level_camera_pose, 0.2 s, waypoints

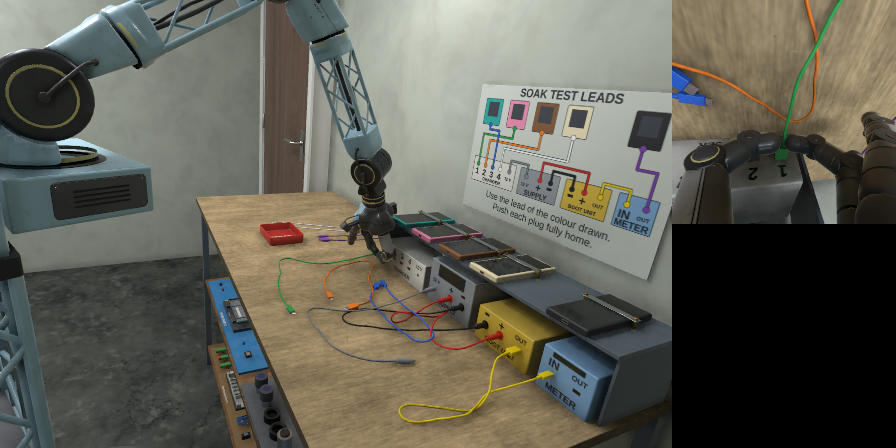R 149 455 1098, 18 95 26, -44 -16 88, 3, tips 0 -16 157, 30 106 171, 0 11 159, -30 102 173. Base. Camera 489, 2 32 95, 100 -7 0
R537614525518595526456484588003t500500500i500500500m500500500r500500500 B500500500

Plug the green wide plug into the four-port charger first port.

R538614525518595526455484588022t500492501i500515489m500512501r500516489
